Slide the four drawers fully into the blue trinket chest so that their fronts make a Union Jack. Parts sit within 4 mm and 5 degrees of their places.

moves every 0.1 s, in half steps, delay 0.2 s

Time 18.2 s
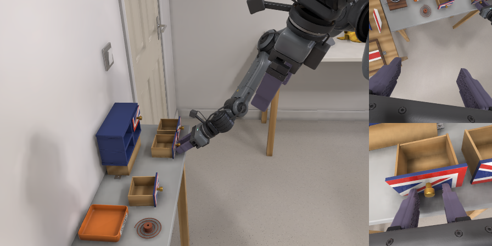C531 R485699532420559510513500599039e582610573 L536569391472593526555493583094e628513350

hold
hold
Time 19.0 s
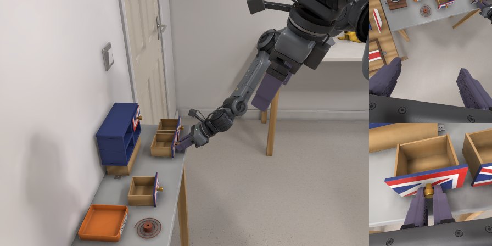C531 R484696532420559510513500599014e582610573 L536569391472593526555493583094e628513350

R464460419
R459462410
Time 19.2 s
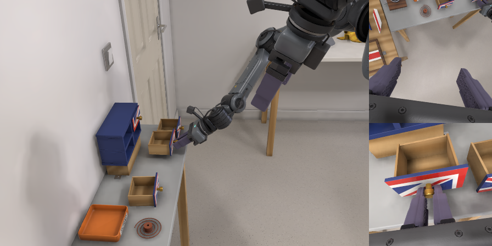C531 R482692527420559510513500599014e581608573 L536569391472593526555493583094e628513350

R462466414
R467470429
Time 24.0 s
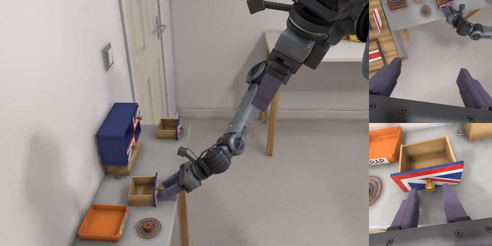C531 R473697468417556503504500600039e566626531 L536569391472593526555493583094e628513350

hold
R500500500
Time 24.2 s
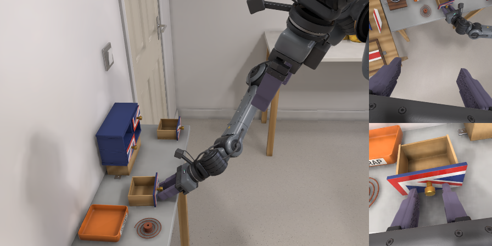C531 R471699468417556503503500600039e565627530 L536569391472593526555493583094e628513350

R498500501500500500490
R494502500
R492504501
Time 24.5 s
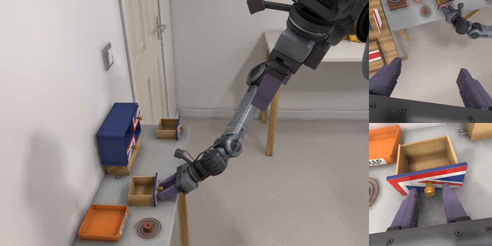C531 R471699468417556503503500600039e566627530 L536569391472593526555493583094e628513350

R494502500
hold
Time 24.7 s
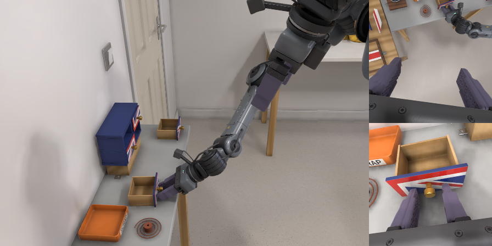C531 R470699468417556503503500600039e565627529 L536569391472593526555493583094e628513350

hold
R500500500500500500470
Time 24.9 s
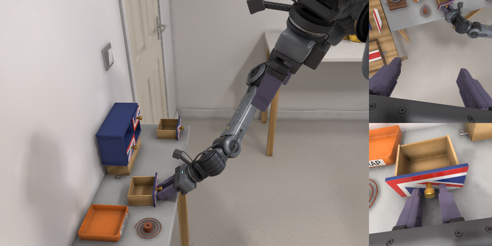C531 R469699468417556503503500600029e565627529 L536569391472593526555493583094e628513350

hold
hold
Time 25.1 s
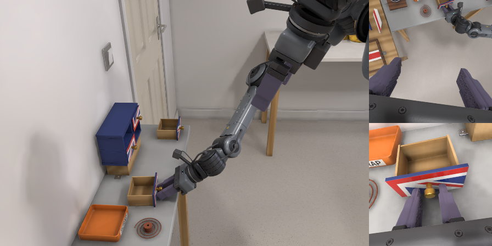C531 R469699468417556503503500600023e565627529 L536569391472593526555493583094e628513350

hold
R500498500
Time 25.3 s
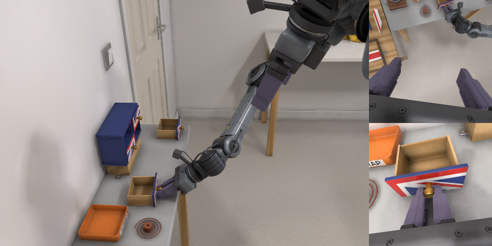C531 R469699468417556503503500600014e565627529 L536569391472593526555493583094e628513350

R507484502e504502513
R514470506
R519466526
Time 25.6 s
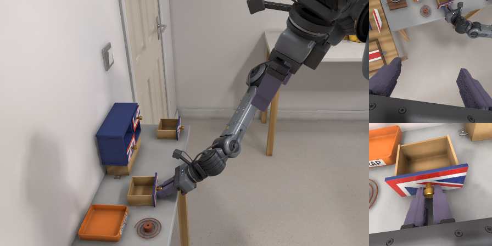C531 R470699468417556503503500600014e565627529 L536569391472593526555493583094e628513350

R515468548501502502500
R515476573500504500500
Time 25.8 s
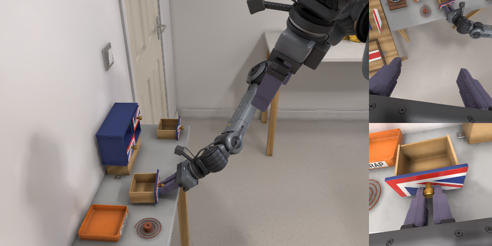C531 R471696469418556503503500600014e566627532 L536569391472593526555493583094e628513350

R517480587500504500500
R517482598500504500500
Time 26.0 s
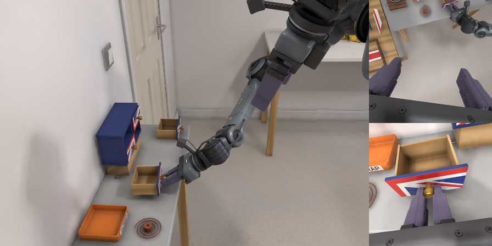C531 R474692476417556504504500600014e567625538 L536569391472593526555493583094e628513350

R517482598
R516482596501504502500
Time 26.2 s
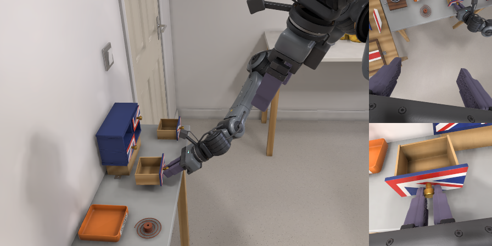C531 R476690486417556505506500600014e569622547 L536569391472593526555493583094e628513350

R516482596
R517482598500504500500
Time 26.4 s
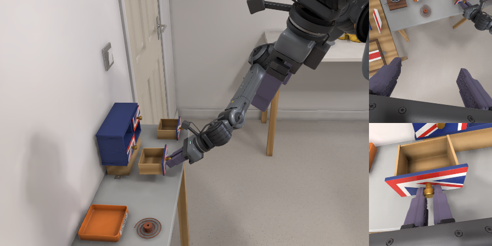C531 R478687497418556506507500600014e572618556 L536569391472593526555493583094e628513350

R515482598500504500500
R510484589500504500500
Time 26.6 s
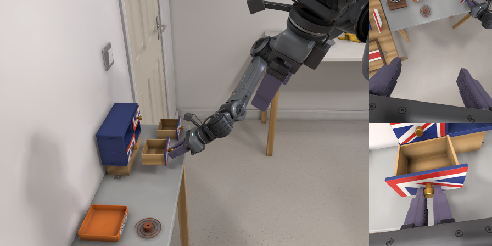C531 R480686508417556507508500600014e574613564 L536569391472593526555493583094e628513350

R502486579
R480488561500502500500
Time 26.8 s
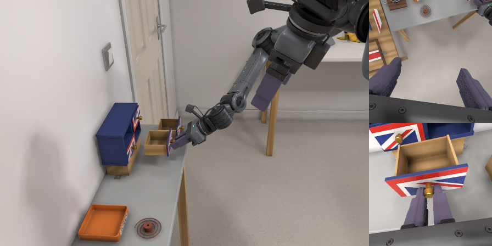C531 R481684519418556508510500600014e577607571 L536569391472593526555493583094e628513350

R461492542500502500500
R457496522
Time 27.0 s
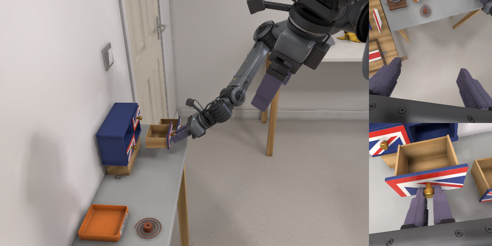C531 R481682527418556509511500599014e579602575 L536569391472593526555493583094e628513350

R465500509
R482500502
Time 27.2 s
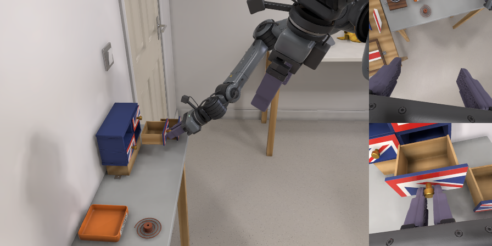C531 R476681531418556509512500599014e579601576 L536569391472593526555493583094e628513350

hold
hold
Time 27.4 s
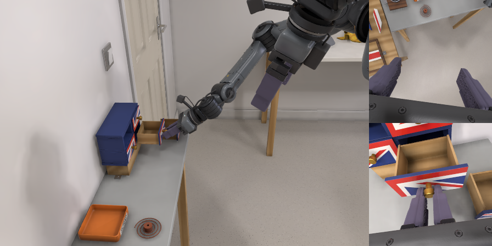C531 R473682532418556509512500599014e578602574 L536569391472593526555493583094e628513350

hold
R492500502
R485498505
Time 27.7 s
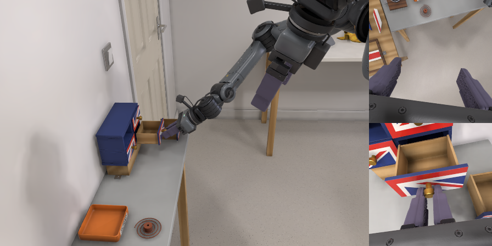C531 R472681532418556510512500599014e577602574 L536569391472593526555493583094e628513350

R480498502
R479500500
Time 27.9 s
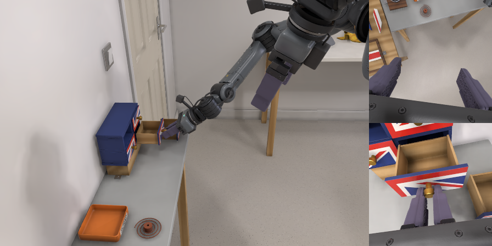C531 R472682532418556510512500599014e577602574 L536569391472593526555493583094e628513350

R478500503
R476498504
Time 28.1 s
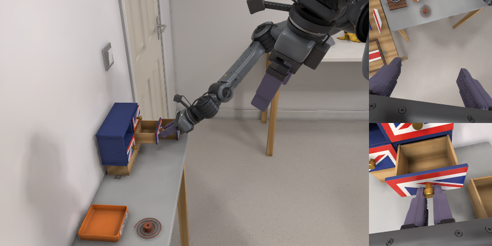C531 R470681532418556510512500599014e577603573 L536569391472593526555493583094e628513350

R475500502
R473500502
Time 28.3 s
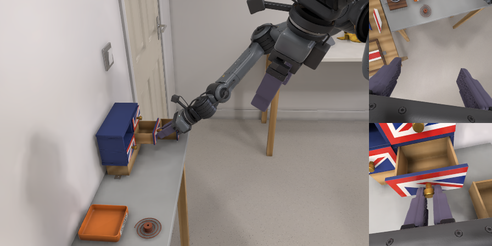C531 R467681533418556510512500599014e576604572 L536569391472593526555493583094e628513350

R464498505
R454498506
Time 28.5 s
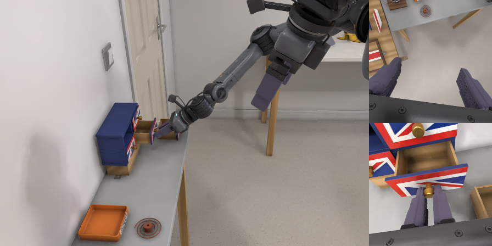C531 R464682533418556510512500599014e575605571 L536569391472593526555493583094e628513350

R451500505
R455500504
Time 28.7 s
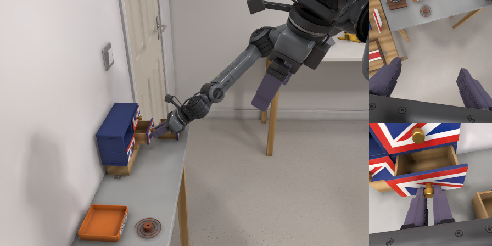C531 R460681534418556510512500599014e573606569 L536569391472593526555493583094e628513350

R463498503
R476500504500500500525
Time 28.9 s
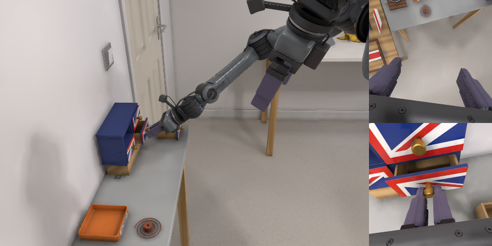C531 R456681534418556509512500599014e571607565 L536569391472593526555493583094e628513350

R488500502
R494498502
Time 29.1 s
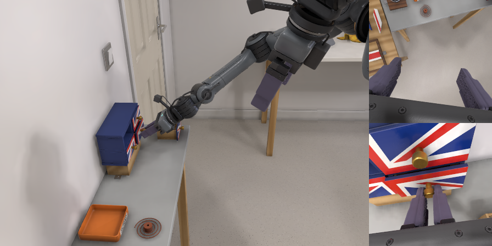C531 R451681535418556510512500599014e569608562 L536569391472593526555493583094e628513350

R496498501
hold
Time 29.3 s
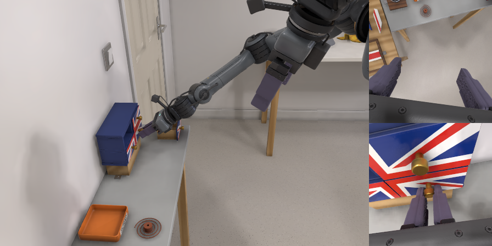C531 R449682535418556509512500599014e568609561 L536569391472593526555493583094e628513350

hold
hold
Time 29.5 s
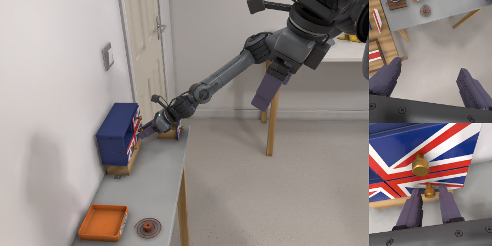C531 R449682535418556509512500599037e568609561 L536569391473593526555493583094e628513350

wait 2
R516498499
R540498502
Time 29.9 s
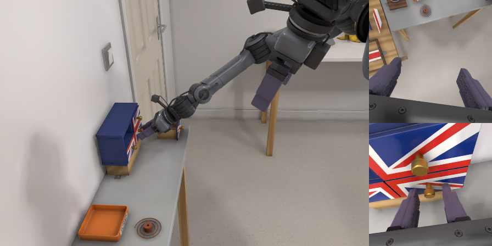C531 R449682535418556510512500599039e568609561 L536569391473593526555493583094e628513350

R565502519
R579502538
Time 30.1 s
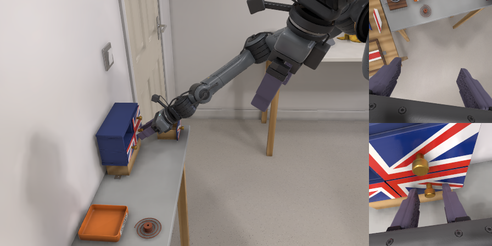C531 R449681535418556510512500599039e569608562 L536569391472593526555493583094e628513350

R584504553
R583508562499500498500
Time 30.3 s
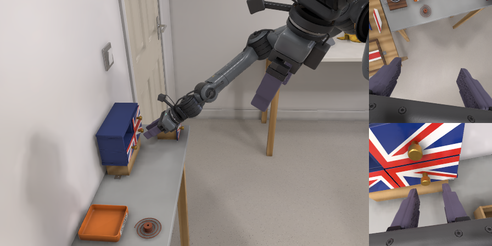C531 R457681536418556510512500599039e572606568 L536569391472593526555493583094e628513350

R582508566
R580506567499500498500
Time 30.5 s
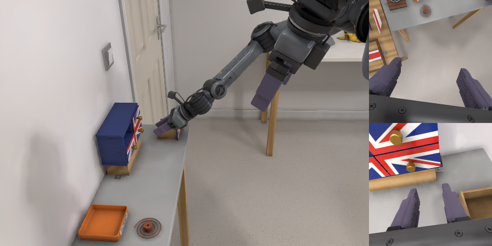C531 R467682542418556510512500599039e577601575 L536569391472593526555493583094e628513350

R579506563
R568506556
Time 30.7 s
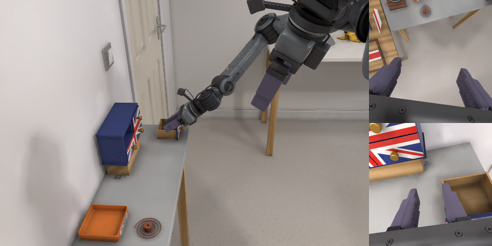C531 R474682547418557510512500599039e581594581 L536569391472593526555493583094e628513350

R549516543
R529526526
